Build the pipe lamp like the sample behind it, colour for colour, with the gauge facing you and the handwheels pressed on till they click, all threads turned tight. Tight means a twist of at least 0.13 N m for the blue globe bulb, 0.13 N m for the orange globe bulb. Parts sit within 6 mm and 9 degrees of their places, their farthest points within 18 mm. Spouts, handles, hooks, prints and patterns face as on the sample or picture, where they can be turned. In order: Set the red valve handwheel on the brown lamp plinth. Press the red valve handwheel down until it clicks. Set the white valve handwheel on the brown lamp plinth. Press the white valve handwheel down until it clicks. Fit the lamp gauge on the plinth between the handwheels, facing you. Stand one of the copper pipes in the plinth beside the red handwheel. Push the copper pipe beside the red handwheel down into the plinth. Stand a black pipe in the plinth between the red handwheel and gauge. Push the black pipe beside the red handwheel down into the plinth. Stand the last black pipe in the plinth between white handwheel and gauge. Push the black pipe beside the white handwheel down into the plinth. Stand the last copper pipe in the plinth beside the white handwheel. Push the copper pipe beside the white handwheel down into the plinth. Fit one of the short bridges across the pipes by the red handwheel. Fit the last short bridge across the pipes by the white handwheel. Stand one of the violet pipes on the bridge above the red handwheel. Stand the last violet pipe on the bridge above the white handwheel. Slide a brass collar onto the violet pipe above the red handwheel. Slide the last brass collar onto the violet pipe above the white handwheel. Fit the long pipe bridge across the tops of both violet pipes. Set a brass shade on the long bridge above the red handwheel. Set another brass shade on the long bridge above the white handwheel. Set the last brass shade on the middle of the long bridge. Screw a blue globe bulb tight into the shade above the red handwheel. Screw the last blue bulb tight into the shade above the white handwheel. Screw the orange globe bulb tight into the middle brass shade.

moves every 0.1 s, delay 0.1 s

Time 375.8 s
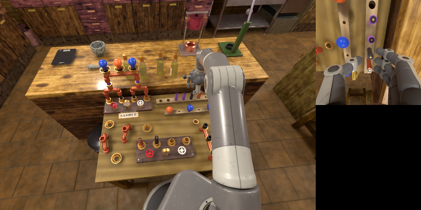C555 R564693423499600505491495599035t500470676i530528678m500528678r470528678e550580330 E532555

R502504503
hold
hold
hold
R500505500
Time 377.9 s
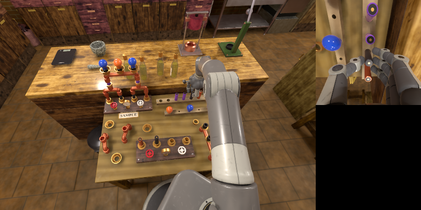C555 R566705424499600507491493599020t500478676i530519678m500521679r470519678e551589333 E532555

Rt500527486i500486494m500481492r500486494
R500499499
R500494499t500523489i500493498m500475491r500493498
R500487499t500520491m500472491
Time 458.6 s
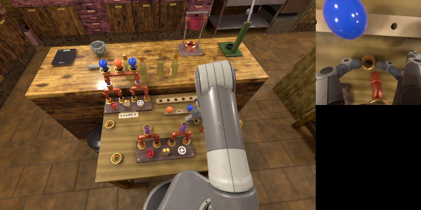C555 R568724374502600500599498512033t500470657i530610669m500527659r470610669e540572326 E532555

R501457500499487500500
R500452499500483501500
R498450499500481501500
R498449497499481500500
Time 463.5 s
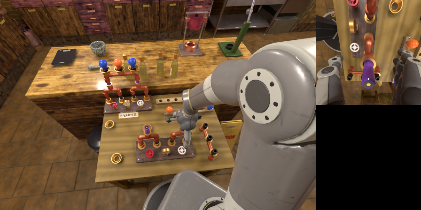C555 R533679337499600501491499600152t500411677i530591678m500588679r470591678e538529279 E532555

R501494500t500509499i500488500m500490499r500488500
R500488500t500510500i500489500m500489500r500489500
R500477500t500509499i500489499m500490499r500489499
R500468499500501500500t500507500i500489500m500489500r500489500
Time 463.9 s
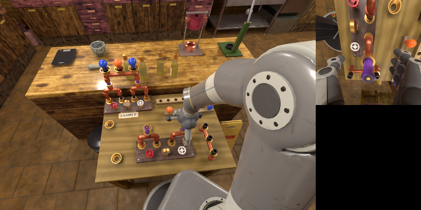C555 R534675337499600501491499600134t500420677i530579678m500577678r470579678e539528277 E532555

R502469499501508500500t500506500i500489500m500489500r500489500
R505476500501516500500t500506500i500488500m500488500r500488500
R513490500502524500500t500507499i500489500m500488500r500489500
R523504500503531499500t500508499i500489500m500488500r500489500
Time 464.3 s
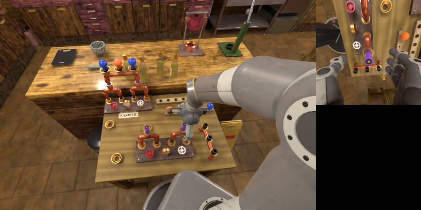C555 R535663337499600503508497600113t500427677i530564678m500563678r470564678e542524266 E532555

R533517499502532499500t500508499i500488500m500488500r500488500
R540524500502530499500t500509500i500488500m500488500r500488500e496506518
R543528500502529498500t500510500i500488500m500488500r500488500
R542528499502528497500t500511500i500488500m500488500r500488500
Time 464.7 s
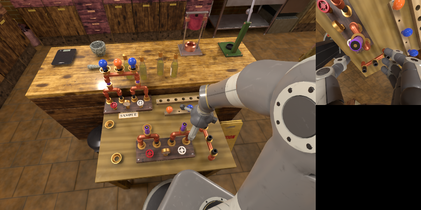C555 R551671336502600506554494584089t500436676i530550678m500548678r470550678e542525269 E532555

R542530499502527497500t500511500i500490500m500495500r500490500
R541531500502526497500t500510500i500495500m500495500r500495500
R538531500502528497500t500512500i500496500r500496500
R532530500502530497500t500512500i500498500r500498500
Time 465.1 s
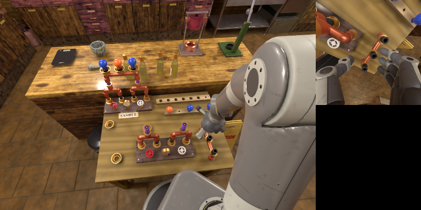C555 R571686336509599505587489549066t500450676i530540678m500539678r470540678e541533287 E532555

R522524500502528497500t500502500i500497500m500498500r500497500
R512516500501523497500t500511498i500493499m500493499r500493499
R504509500501515498500t500501500i500499500m500499500r500499500
R501505500501508498500t500512498i500496499m500495499r500496499
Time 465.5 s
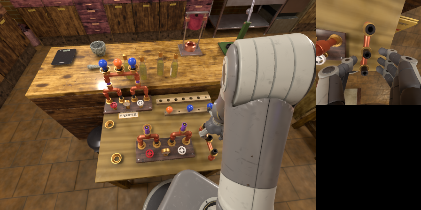C555 R578694336514599502597486517054t500458675i530535678m500535678r470535678e539538296 E532555

R501502500500504499500t500501500i500503500m500503500r500503500
hold
Rt500497501
R499500500
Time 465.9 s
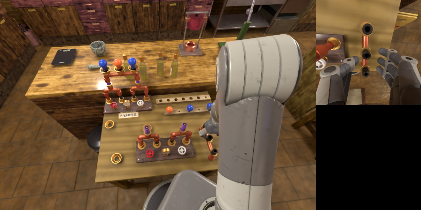C555 R579695336515599502598485511053t500461675i530537678m500537678r470537678e537540298 E532555

hold
hold
R500504500
R500509500500499500500
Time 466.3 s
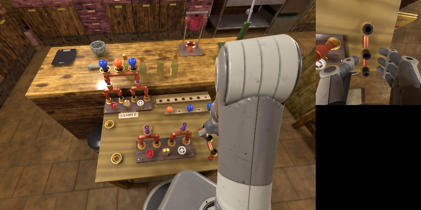C555 R578695336515599502598485512055t500460676i530537678m500538678r470537678e537540299 E532555

R500517500
R500523500
R500526500
R500525500
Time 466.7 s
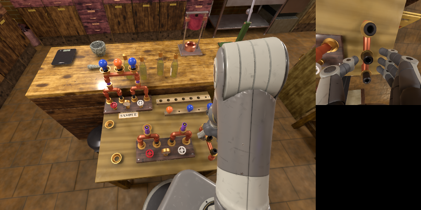C555 R578705336515599502598485512055t500460676i530537678m500538678r470537678e540546306 E532555

R500521500
R500517500
R500513500
R500509500
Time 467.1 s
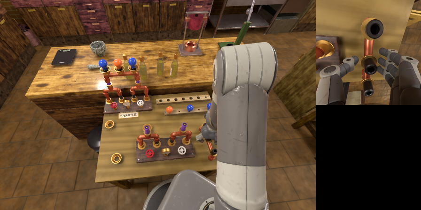C555 R578713336515599502598485513055t500460676i530537678m500538678r470537678e543552312 E532555

R499504500
hold
hold
R501501500t500504500i500496500m500496500r500496500
Rt500512500i500489500m500489500r500489500
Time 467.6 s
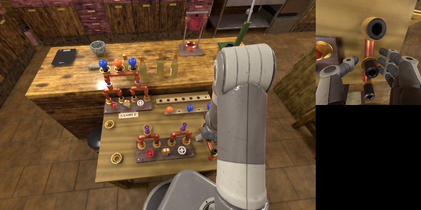C555 R578714336515599502598485512055t500460676i530537678m500538678r470537678e544552312 E532555

Rt500512500i500489500m500489500r500489500
R500500499t500512500i500489500m500489500r500489500
Rt500512500i500489500m500489500r500489500
Rt500503499i500499500m500499500r500499500
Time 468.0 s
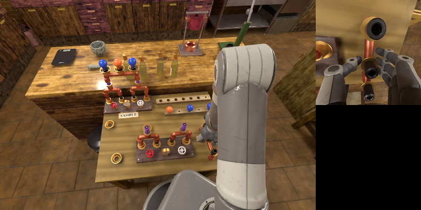C555 R578714336515599502598485513032t500471676i530526678m500527678r470526678e544553313 E532555

Rt500512496i500494498m500494498r500494498
Rt500521491i500489496m500489496r500489496
Rt500528487i500485495m500485495r500485495
hold
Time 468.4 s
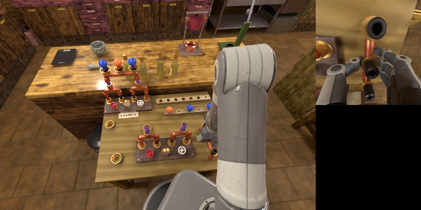C555 R578715336515599502598485513020t500478675i530522677m500522677r470522677e544553313 E532555

Ri500485495m500485495r500485495
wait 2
R500498500
R500494500
R500487500
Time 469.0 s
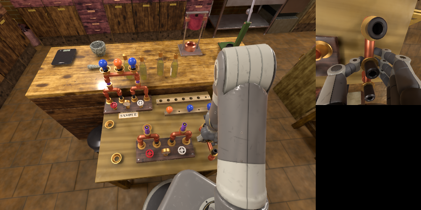C555 R578714336515599502598485513019t500478674i530521677m500521677r470521677e544552312 E532555

R500476500
R500465500
R500455500
R499449499
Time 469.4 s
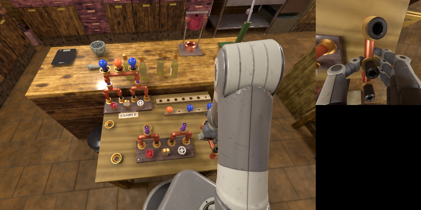C555 R578702336515599502598485513019t500478674i530521677m500521677r470521677e538542301 E532555

R496448499
R493448500
R488449500
R483451500499499499500
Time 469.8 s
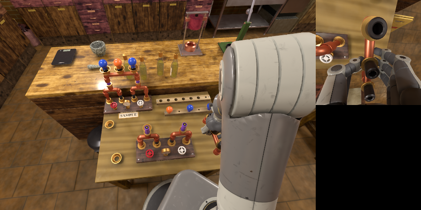C555 R576681336515599503598485513019t500478674i530521677m500521677r470521677e534533286 E532555

R477455500499490499500
R472459499500481500500
R468463499500473500500
R464467498499467499500
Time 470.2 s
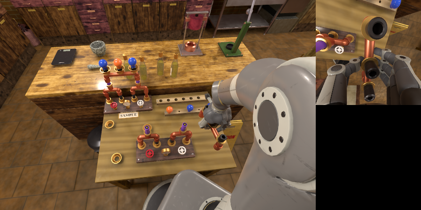C555 R567661336515599505595485527019t500478674i530521677m500521677r470521677e537524264 E532555

R458473499499466499500
R454476499499467500500
R453478498499468500500
R453479498500470501500
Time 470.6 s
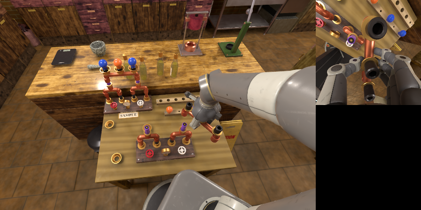C555 R548648335511599511569484570019t500478674i530521677m500521677r470521677e548521249 E532555

R452479498500474501500
R452480499500477501500
R452482499499475500500
R456485499499473500500
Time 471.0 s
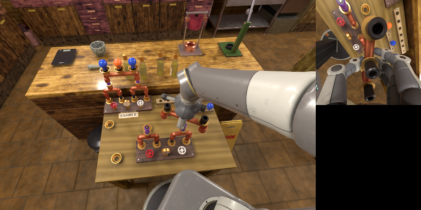C555 R527639335506599515534484592019t500478674i530521677m500521677r470521677e552520245 E532555

R467492499500474501500
R480498499500478501500
R489502500500486501500
R494504500500494501500
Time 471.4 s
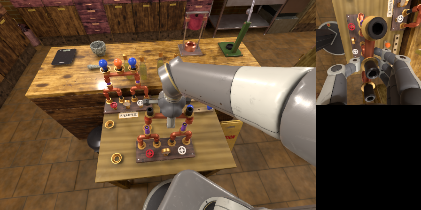C555 R511635334500599516494484599019t500478674i530521677m500521677r470521677e549520246 E532555

hold
hold
R501499500
hold
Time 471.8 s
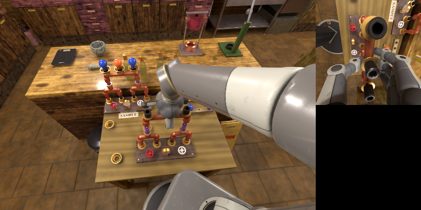C555 R510636334499599516491484598019t500478674i530521677m500521677r470521677e549520246 E532555

R500500500
R500503500
R500508500
R500514500
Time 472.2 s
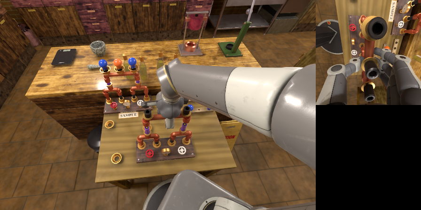C555 R510637335499599516491484598019t500478674i530521677m500521677r470521677e549520246 E532555

R500519500501500500500
R500517500
R500513499501500500500
R500510499
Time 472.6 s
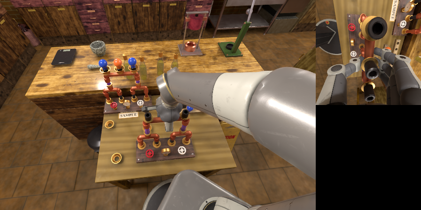C555 R510644335499599517491483598019t500479674i530521677m500521677r470521677e545521249 E532555

R500507500
R500506500
R500505499t500525489
R501503500
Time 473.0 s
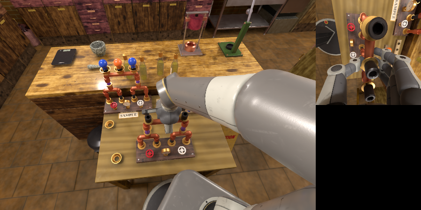C555 R510648335499599517491483598019t500479674i530521677m500521677r470521677e542521250 E532555

hold
hold
hold
R500503499
R500506499
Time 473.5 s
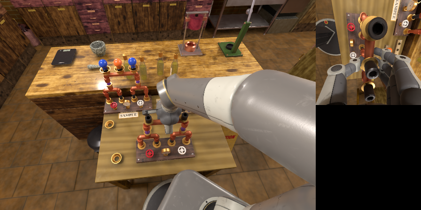C555 R510649335499599517491483598019t500478674i530521677m500521677r470521677e542521251 E532555

R500509499
R500510499
R500509500
R500507500501499500500
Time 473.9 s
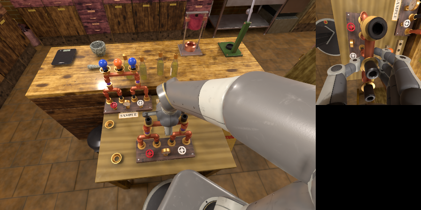C555 R510654334499599517491483598019t500479674i530521677m500521677r470521677e539521253 E532555

R501504499
R501504499
hold
hold
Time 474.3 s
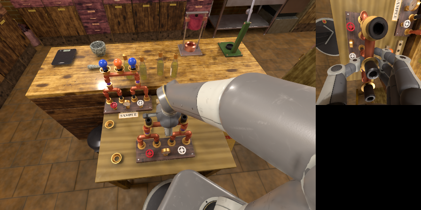C555 R510654335498598518490482598019t500479674i530521677m500521677r470521677e539521253 E532555

Rt500519493i500488496m500488496r500488496
R500503499t500506498i500496499m500496499r500496499
R500503499499500499500t500499500i500501500m500501500r500501500
R500502500t500498500i500502500m500502500r500502500
R500501500t500497500i500503500m500503500r500503500
